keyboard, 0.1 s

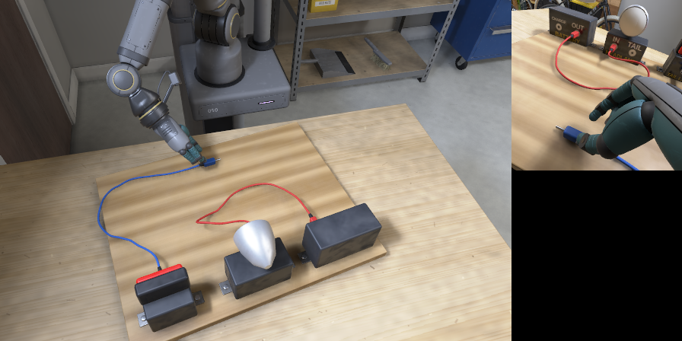R -111 658 597, 49 85 20, 39 0 -92, 10, tips 13 23 104, 13 56 105, 6 36 62. Base. Camera 718, 1 77 64, 100 -2 0

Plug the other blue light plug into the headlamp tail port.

> d1 f6 w1 z3
